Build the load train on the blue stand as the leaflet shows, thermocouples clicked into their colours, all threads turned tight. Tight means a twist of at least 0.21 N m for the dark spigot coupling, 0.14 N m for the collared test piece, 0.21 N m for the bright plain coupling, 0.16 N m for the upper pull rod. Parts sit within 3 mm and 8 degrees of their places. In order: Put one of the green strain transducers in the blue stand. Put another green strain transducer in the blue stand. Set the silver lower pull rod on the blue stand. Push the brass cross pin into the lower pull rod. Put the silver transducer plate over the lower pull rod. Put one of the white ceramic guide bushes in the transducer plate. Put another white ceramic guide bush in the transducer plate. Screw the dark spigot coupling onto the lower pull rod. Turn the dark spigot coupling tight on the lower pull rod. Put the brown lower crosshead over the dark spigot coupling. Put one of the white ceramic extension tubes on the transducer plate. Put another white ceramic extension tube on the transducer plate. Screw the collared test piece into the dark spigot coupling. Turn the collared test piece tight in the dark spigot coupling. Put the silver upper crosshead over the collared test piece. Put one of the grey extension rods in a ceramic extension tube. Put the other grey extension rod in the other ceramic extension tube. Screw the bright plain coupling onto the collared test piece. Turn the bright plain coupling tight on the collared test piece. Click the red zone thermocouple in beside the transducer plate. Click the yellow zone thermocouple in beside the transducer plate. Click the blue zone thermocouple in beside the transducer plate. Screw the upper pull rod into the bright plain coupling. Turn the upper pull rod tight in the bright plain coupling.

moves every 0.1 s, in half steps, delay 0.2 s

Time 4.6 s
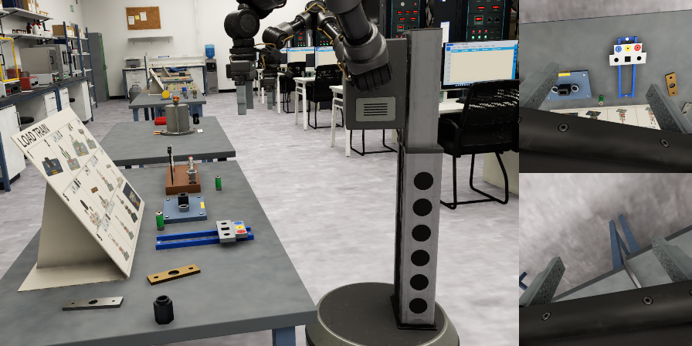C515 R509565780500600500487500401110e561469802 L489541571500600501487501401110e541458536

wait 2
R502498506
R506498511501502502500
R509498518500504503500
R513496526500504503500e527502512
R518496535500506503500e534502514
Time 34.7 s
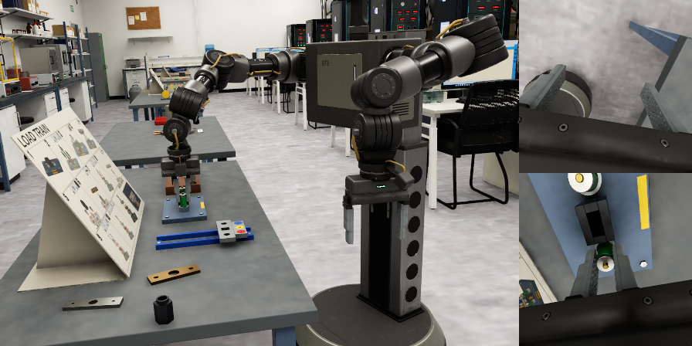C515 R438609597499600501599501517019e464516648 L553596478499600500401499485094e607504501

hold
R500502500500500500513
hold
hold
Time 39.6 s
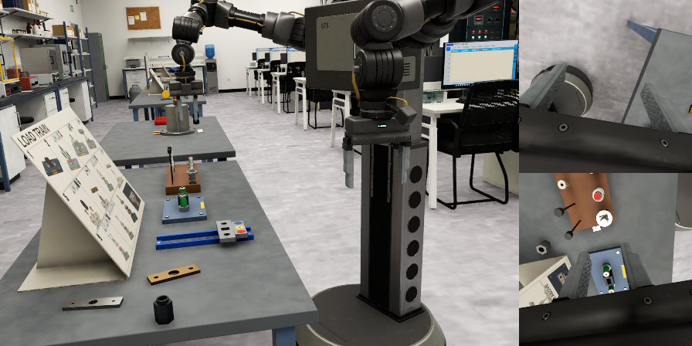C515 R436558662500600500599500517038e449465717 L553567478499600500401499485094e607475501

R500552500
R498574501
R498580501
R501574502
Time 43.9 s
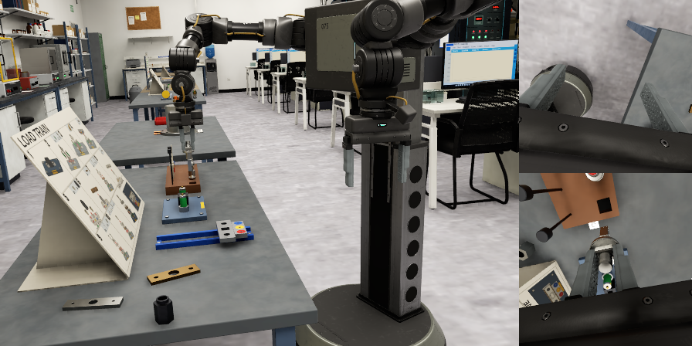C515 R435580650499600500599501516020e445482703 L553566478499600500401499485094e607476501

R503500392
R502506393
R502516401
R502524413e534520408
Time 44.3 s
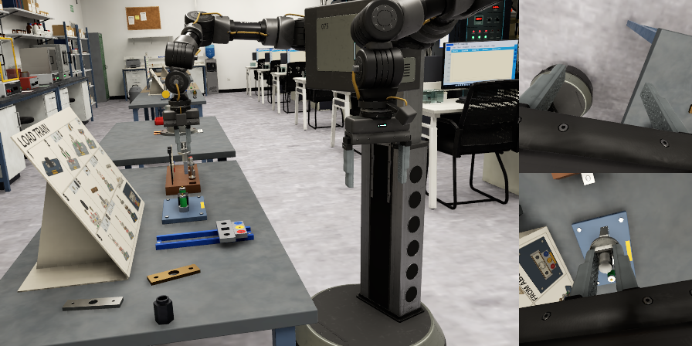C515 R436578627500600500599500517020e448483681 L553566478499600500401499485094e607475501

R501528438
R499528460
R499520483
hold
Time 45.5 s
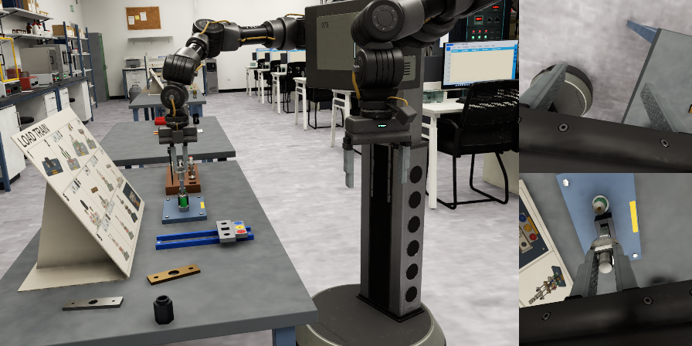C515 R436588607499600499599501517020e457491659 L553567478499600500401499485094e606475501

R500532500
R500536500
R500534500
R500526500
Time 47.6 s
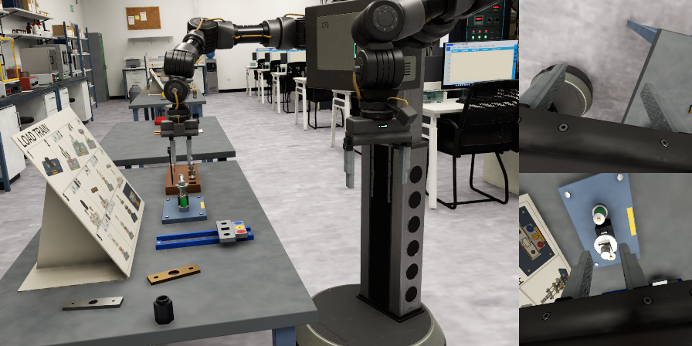C515 R436583615499600492599502511034e451489671 L553567478499600500401499485094e607475501

R505498609472524500500
R505502609470526501500e508520683
R502506608468528502500e526524676
R501510607468528502500
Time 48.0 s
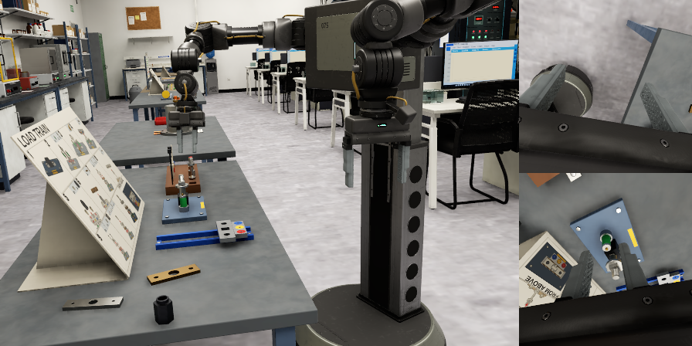C515 R437580635497597476600502496034e445489708 L553566478499600500401499485094e607475501

R501514610468528505500
R498516609468528508500
R497520608468528508500
R496522606469528509500
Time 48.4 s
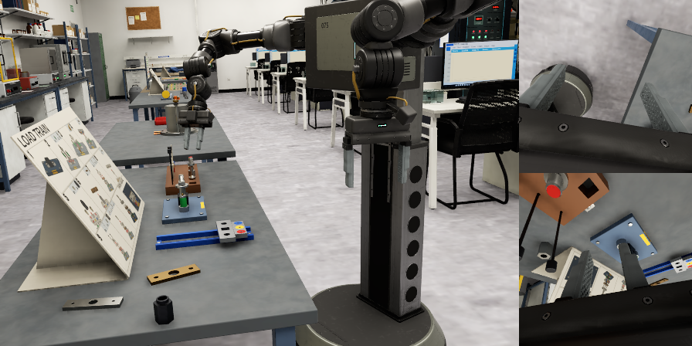C515 R438583660486588454596501473034e453495744 L553567478499600500401499485094e607475501

R494526607472528513500
R493530606473526514500
R491534604474524513500
R487540602477524513500
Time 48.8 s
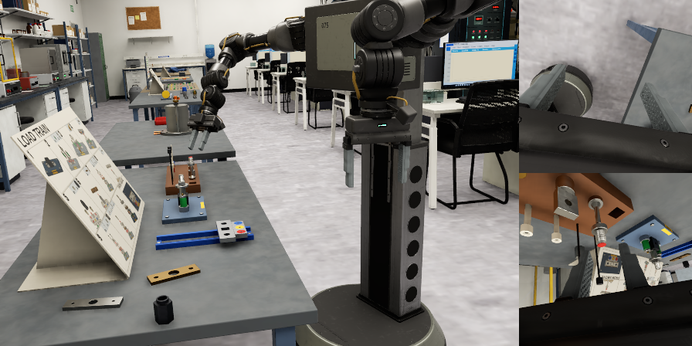C515 R437587682469575442589501454034e472500771 L553566478499600500401499485094e607475501

R485548589480520513500
R482556573484518513500
R481552541488512510500
R482544512492508506500
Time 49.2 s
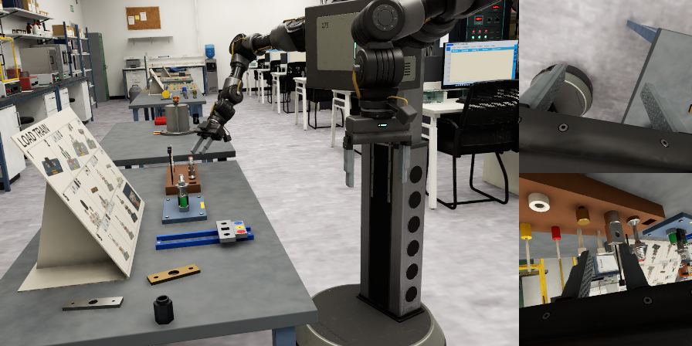C515 R435595700455563437581500441034e482501779 L553566478499600500401499485094e607475501

R489528499495504504500
hold
hold
hold
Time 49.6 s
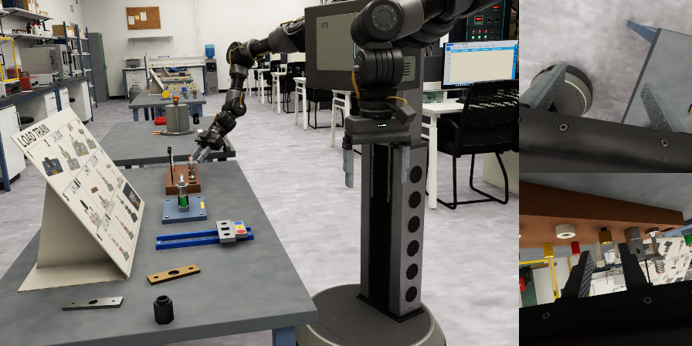C515 R431604705448557437577500436034e479508775 L553567478499600500401499485094e607475501

R492512491502502499500
R484524480
R483526475
R485520481
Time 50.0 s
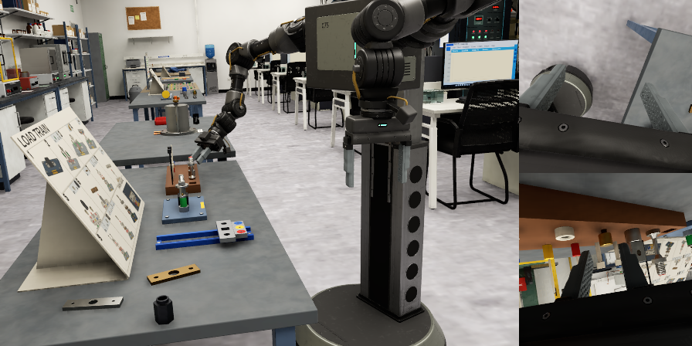C515 R431604705447557437577500436034e478509775 L553566478499600500401499485094e607475501

R491512489e486510483
R495508494
hold
hold
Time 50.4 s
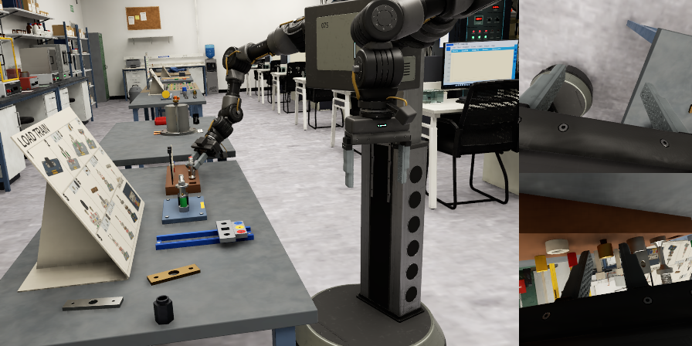C515 R428609701447557437577500436034e475513770 L553567478499600500401499485094e607475501

hold
R500498500500500500466
hold
hold
hold
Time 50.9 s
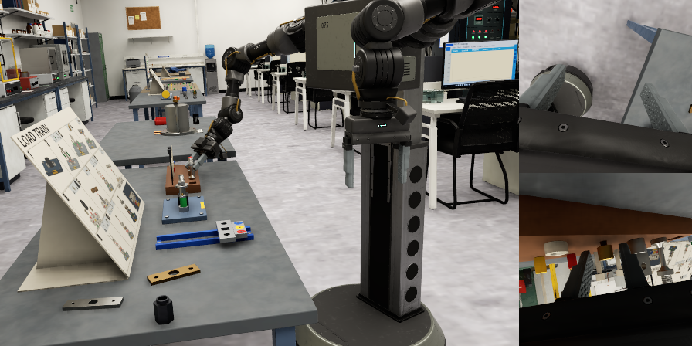C515 R427609700447558437577500436034e474513769 L553567478499600500401499485094e607475501

hold
hold
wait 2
R500482500
R502462499
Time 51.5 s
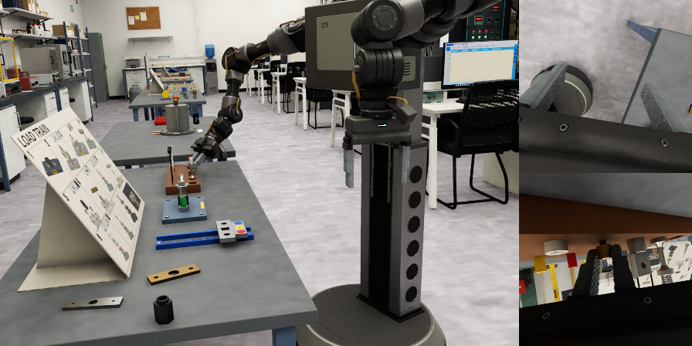C515 R427609700447557437577500436016e474513769 L553567478499600500401499485094e607475501

R503434497505492496500
R507416489509480492500
R518410468518464488500
R532420444527448483500
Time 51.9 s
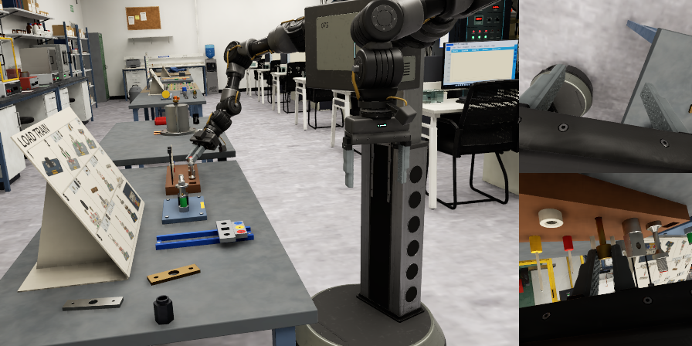C515 R427602700449559437578501437017e476508773 L553567478499600500401499485094e607475501

R541442421537438483500
R547468406544432485500
R548492400548426490500e395492389
R546506401550422496500e380484350
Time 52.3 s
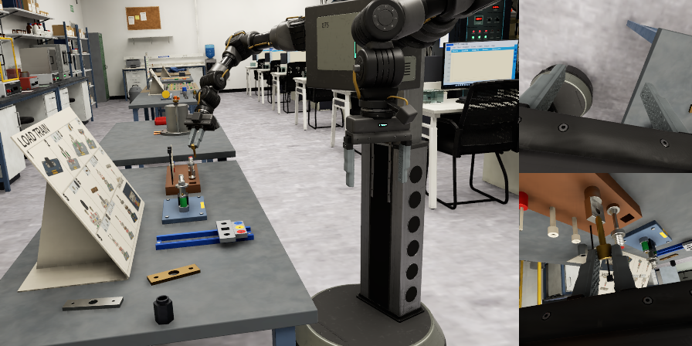C515 R434586687480576438596501471017e478498776 L554566478499600500401499485094e607475501

R543516404554420503500e386480320
R539522407554420513500e401480297
R537526409551420518500
R531532411547420526500
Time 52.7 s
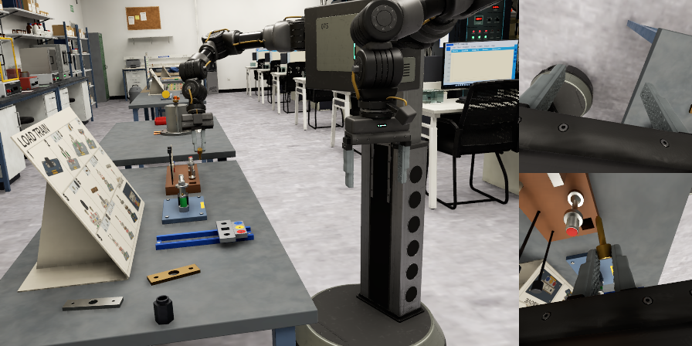C515 R442587670507592462598501519017e456496749 L553567478500600500401500485094e607476501

R527532409542420533500
R524536409537422537500
R520540404531422542500e526510297
R519542400524422545500e546520312
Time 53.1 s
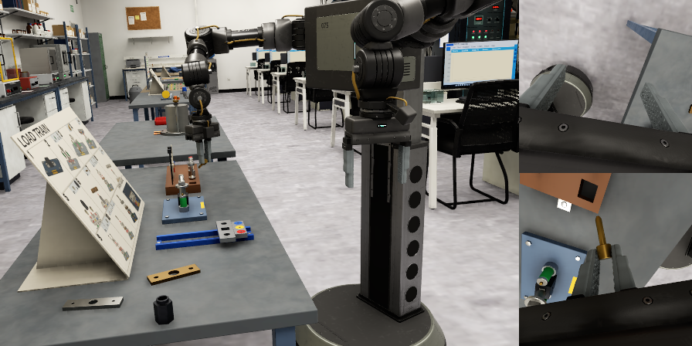C515 R449594649498600501567501574017e445494706 L553567478499600500401499485094e607475501

R519544395518426547500e560530332
R519546395511430545500
R515546401504440540500
R513546410501450533500e555558425
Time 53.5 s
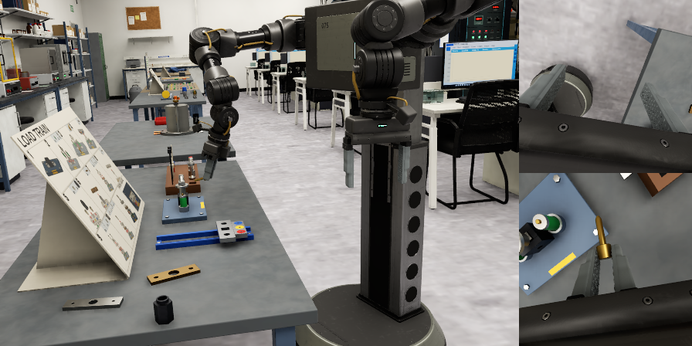C515 R453603628464593507519500598017e453498667 L553567478499600500401499485094e607475501

R505542432497462525500e535558464
R498536453497474518500e520554489
R497522474498486510500e508534501
hold
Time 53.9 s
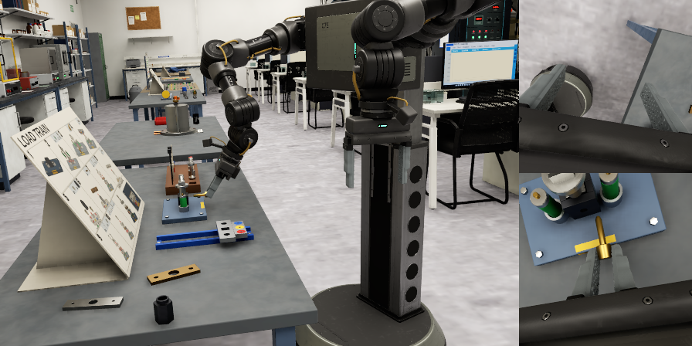C515 R454611613446584495489499599017e464509651 L553567478499600500401499485094e607475501

hold
hold
hold
R492500499498500501500
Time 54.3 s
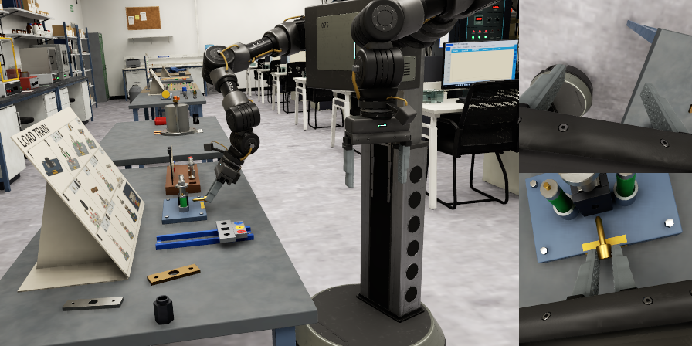C515 R454613610443582490483500599017e465513651 L553567478499600500401499485094e607475501

R485500497e495506509
R482498497500500503500e491514518
R485498497
R486500498
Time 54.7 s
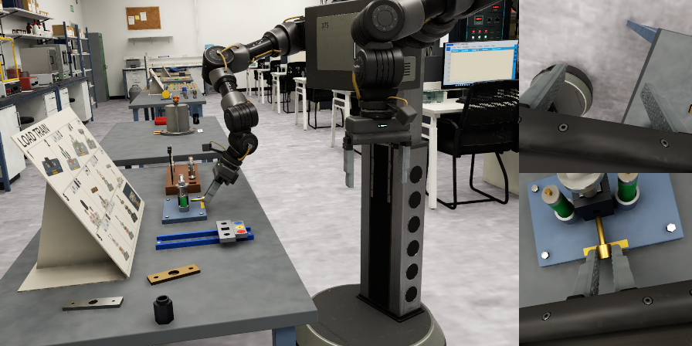C515 R452613610443581490483500599017e465513651 L553567478499600500401499485094e607475501

R490500498
R489500499
R486500498
R489500499
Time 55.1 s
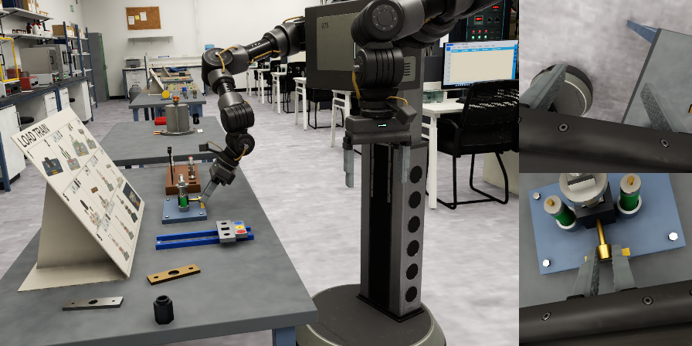C515 R449613609442581490483500599017e464515653 L553567478499600500401499485094e607475501

hold
hold
hold
R483500498
R468500495
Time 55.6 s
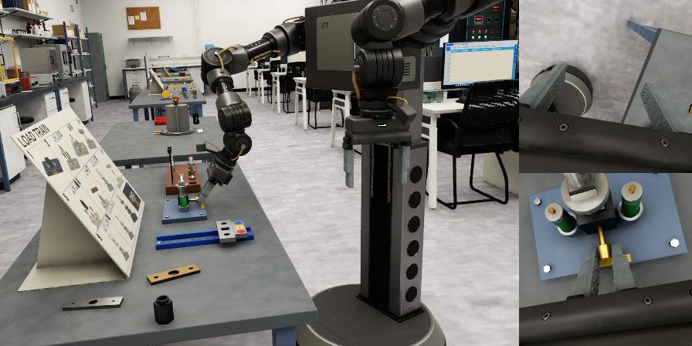C515 R447613609442581490483500599017e463514654 L553567478499600500401499485094e607475501

R468500495
R480500498
hold
hold
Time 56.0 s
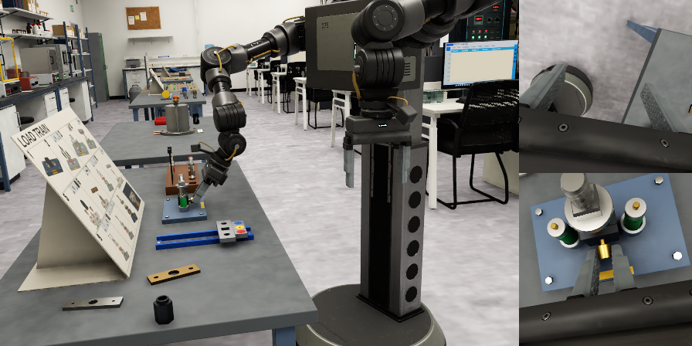C515 R443613608442581490483500599017e463514655 L553567478499600500401499485094e607475501

hold
R500500500500500500513 L496496524
L493494549
L489502576
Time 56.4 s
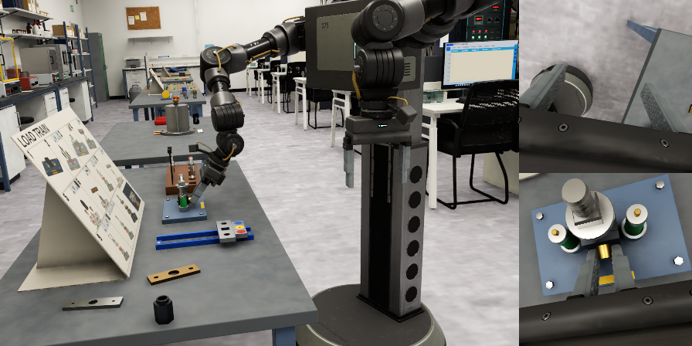C515 R442613608442581490483500599017e462514655 L553567478499600500401499485094e607475501

L487514595
L486522604
L486526604
L486528607e467502501
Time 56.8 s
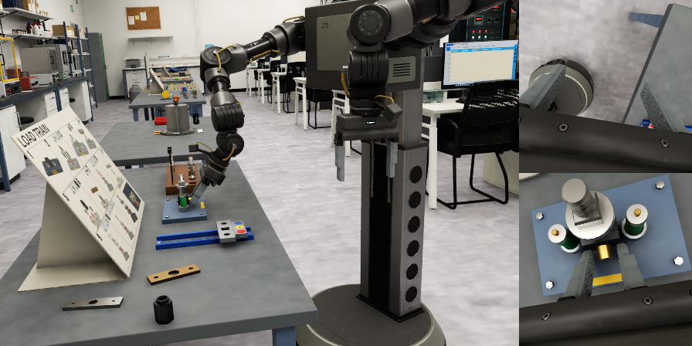C515 R442613608442581490483500599030e462514655 L551568495499600499401499485094e608476501

R503500500 L486528607
R519492505 L486528604
R533482512499500498506 L486532604
R524472530500502497500 L486532604
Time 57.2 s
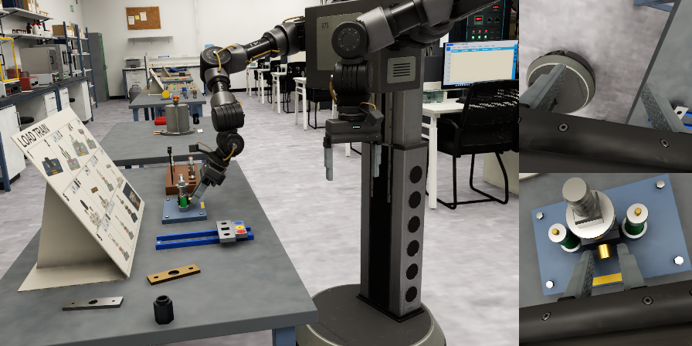C515 R442613608442581490483500599030e462514655 L548574517500600499401499485094e602477501

R503466552502504493500 L486532604
R485460574503508488500 L486534604e408518520
R473452591502510483500 L484536605
R472450599501512482500 L485534602
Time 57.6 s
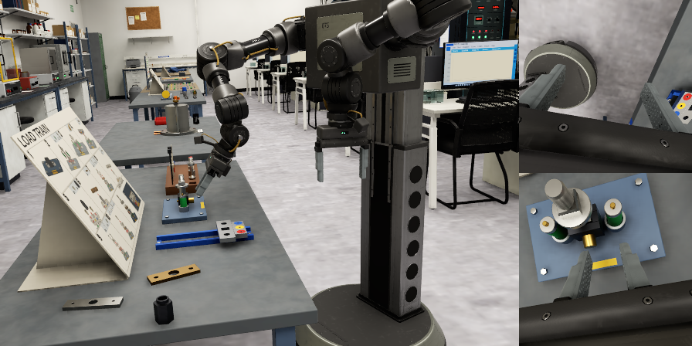C515 R446608614444582491484500599036e459510659 L546580535500600499401499485094e587481502

R478450600502512480500 L486536601
R483450601504512479500e466446604 L488536600
R487450602502514478500e472442609 L488538600
R493452603501516476500 L486540598
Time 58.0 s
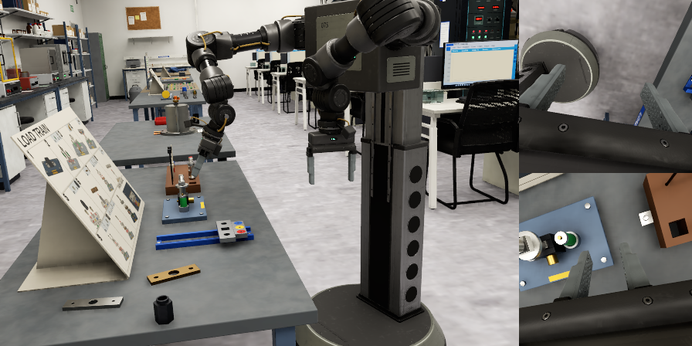C515 R441597635455589496493501600036e449500678 L542588559500600500401500485094e566487509

R497452605501514476500 L485542597
R503452606501514476500 L487542590e419548578
R509450603498514476500 L490540577
R515452601498514476500 L494536556500498500500
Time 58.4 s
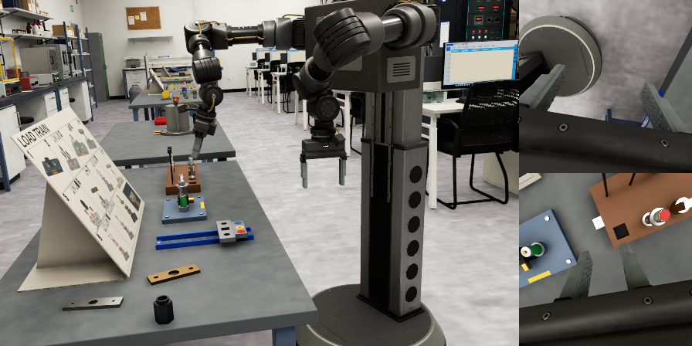C515 R440587657470595501503500600036e445489702 L540597580500600500401500485094e545497524

R520452605500514477500 L496532539
R526454602498514478500 L498520520
R530458601498512478500 L499508506
R535464595498510481500e546486609
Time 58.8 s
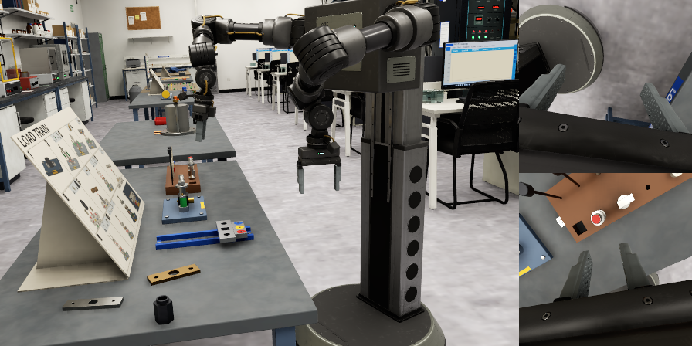C515 R443578675484599501511501599036e448483728 L538604590500600500401500484094e535506536

R536472586499508486500
R533486566498506488500
R526500546501506492500
R514504524
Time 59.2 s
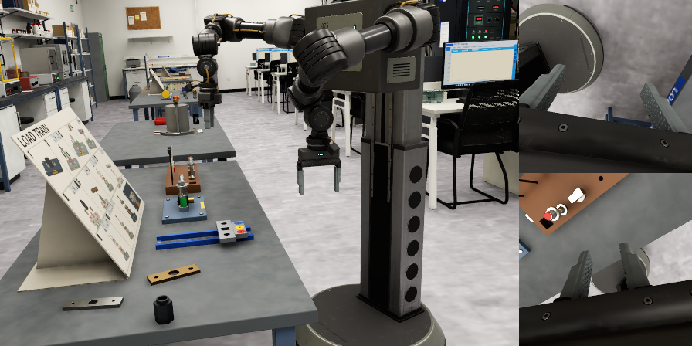C515 R450570697497600500519501598036e458480751 L538605591500600500401500484094e534507537

hold
hold
hold
hold
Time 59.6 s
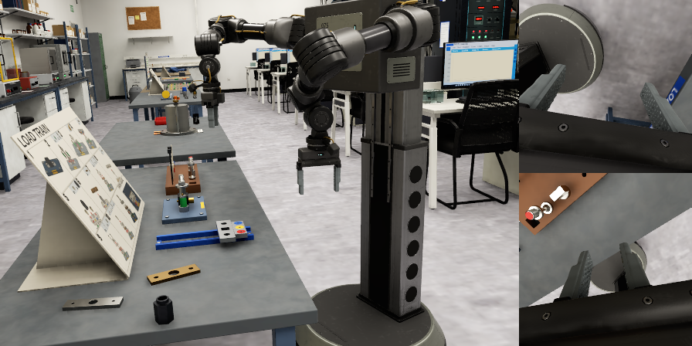C515 R453570701500600500521500598036e461482757 L538605591500600500401500484094e534507537

R501500502 B503500500
B511500500
B522500501
R495502497499500498500 B534500502
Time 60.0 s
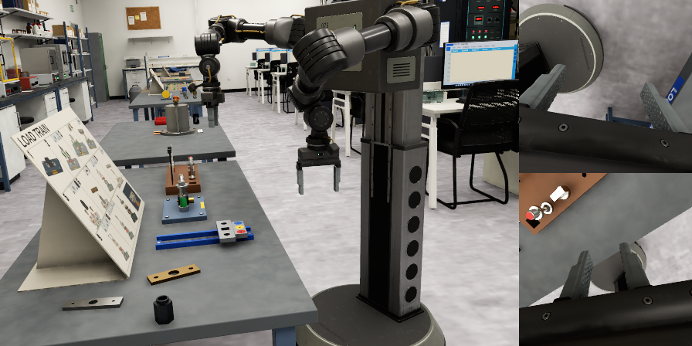C515 R452570701500600500521500598036e461482757 L538604591500600500401500484094e534507537

B544500502
B552500502
B559500503
R500500497 B564500503
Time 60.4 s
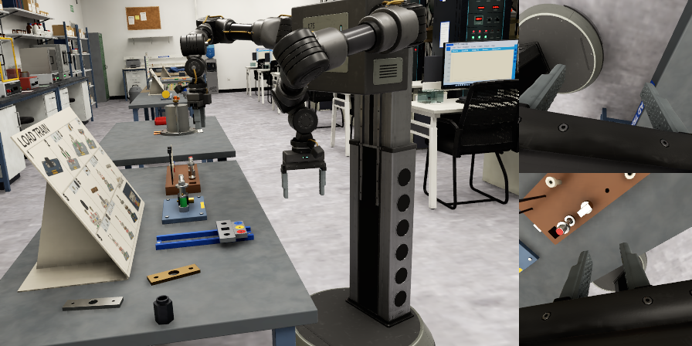C515 R441570694500600499521501598036e450482750 L527605584500600500401500484094e523507529

B565500503
B565500502
B561500502
B557500502
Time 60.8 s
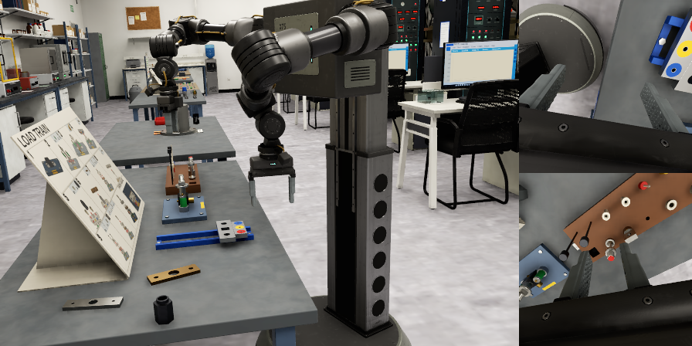C515 R415570676500600500520500598036e426482735 L501605567500600500401500483094e501507515

B549500502
B541500501
B531500501
B519500501
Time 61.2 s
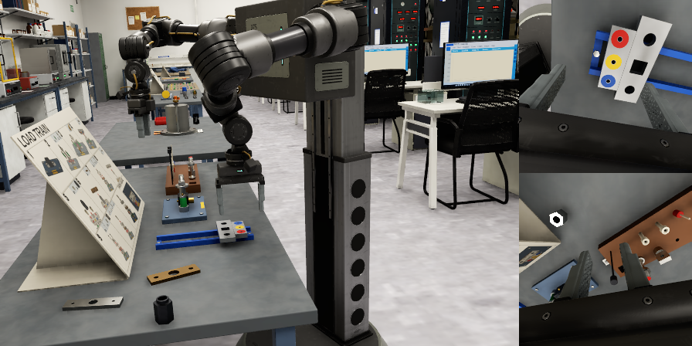C515 R394571663500600500520500598036e405482721 L481605554500600500401500483094e481507501

hold
hold
hold
hold
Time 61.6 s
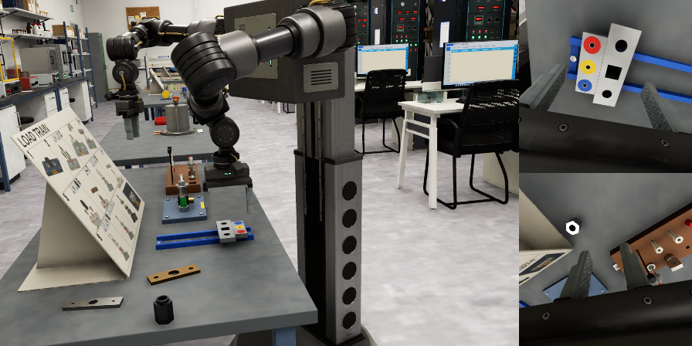C515 R388571658501600500520500598036e396482715 L476605550500600500402500482094e473507496

hold
hold
hold
hold
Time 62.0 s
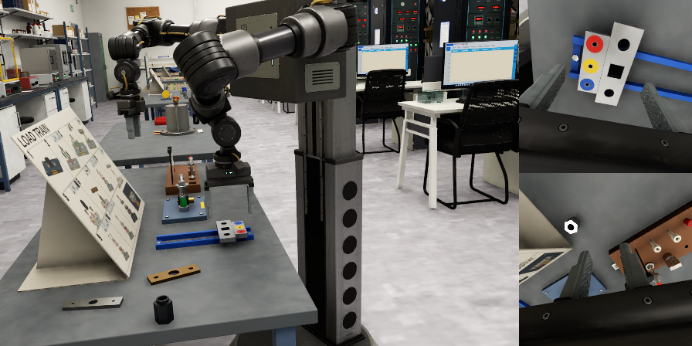C515 R389570659500600500520500598036e397482716 L476605550500600500402500483094e473507496

L501510502
L501520502
L501526502
L501524502
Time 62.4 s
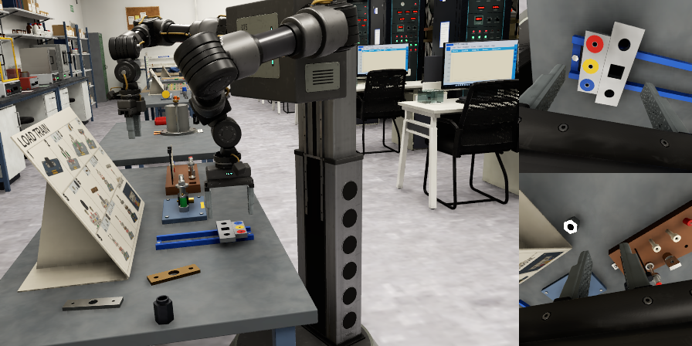C515 R389570659500600500520500598036e397482716 L476606551500600500402500483094e473508496

L501526502
L502528499
L502528499
L502524499
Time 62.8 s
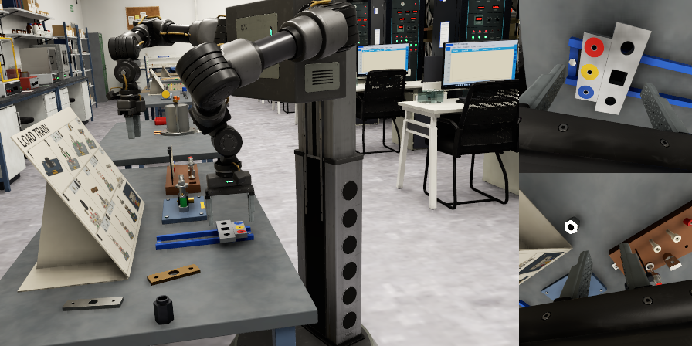C515 R389570659500600500520500598036e397482716 L476611551500600500401500483094e474513497

L500518500
L498512501
L498506501
hold
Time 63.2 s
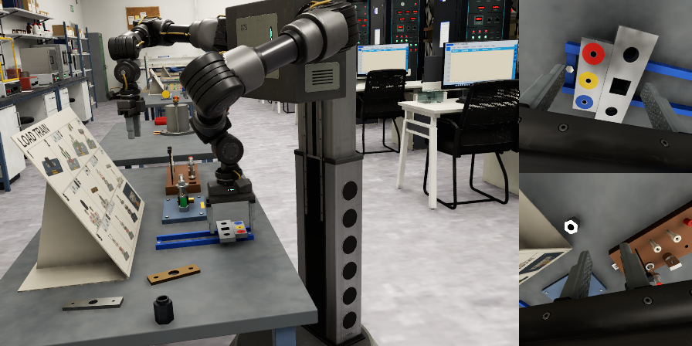C515 R389570659500600500520500598036e397482716 L477616551500600500402500483094e476517497

hold
L500500500500500500460
L500500500500500500460
L500500500500500500460
hold
L503500500500500500460
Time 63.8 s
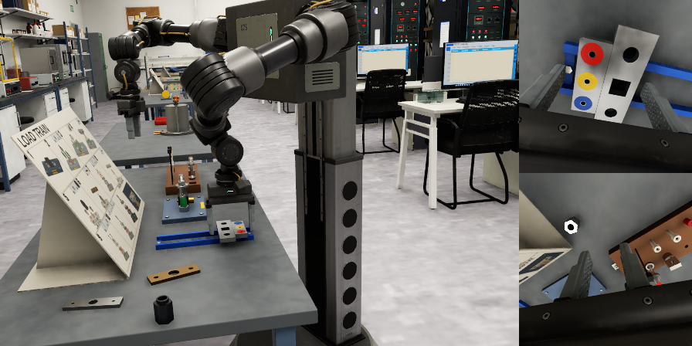C515 R389570659500600500520500598036e397482716 L476617551500600500402500483088e476518497

L503498500500500500490
L500498500500500500490
L500490500500500500490
L500478500
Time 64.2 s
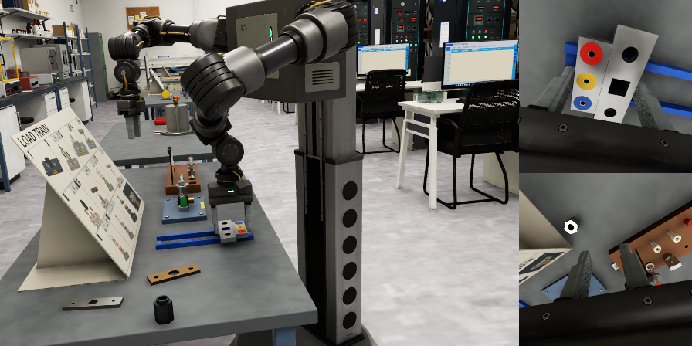C515 R389570659500600500520500598036e397482716 L477617551500600500402500483072e476518497

L500464500
L500452500
L500454500
L500464500e488464502
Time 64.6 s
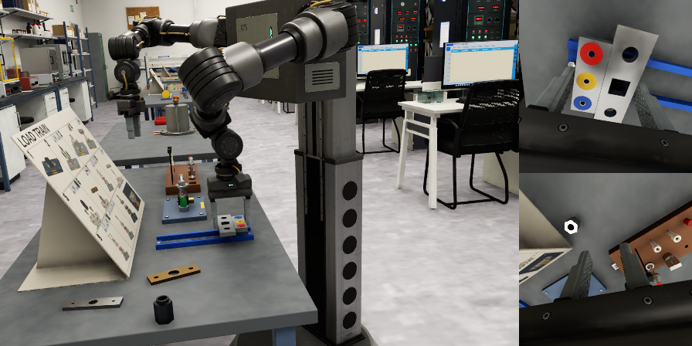C515 R389570659500600500520500598036e397482716 L477611551500600500402500483072e475515496

L500480500
hold
hold
L500498500
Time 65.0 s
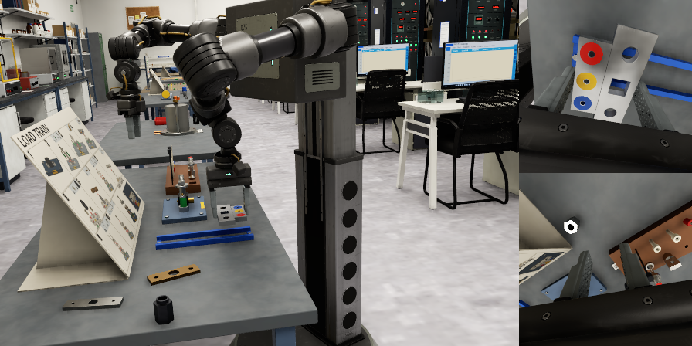C515 R389570659500600500520500598036e397482716 L477605551500600500402500483072e473508497

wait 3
B500500496
B498500485
B495500469
R502500506 B492500453
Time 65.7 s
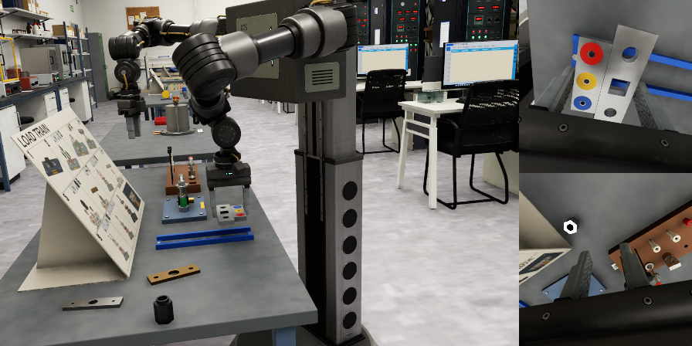C515 R389570660500600500520500598036e397482716 L476605551500600500401500483072e473508497

B490500441
L501498504 B489501433
L500498503 B488501431
B489501433
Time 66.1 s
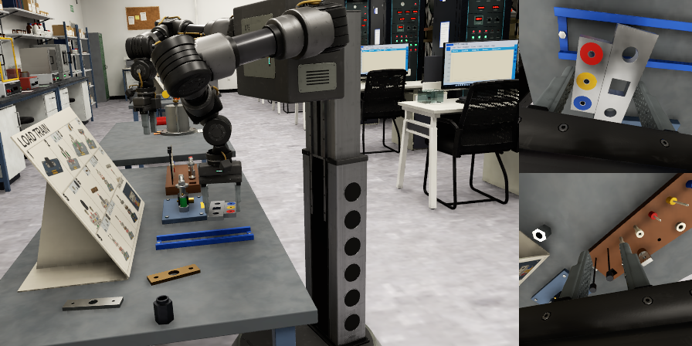C515 R400570682500600500535500594036e413482734 L470605561500600500400500498072e460508506

R502498499 B490501438
B491500445
B493500459
L500498497 B495500474
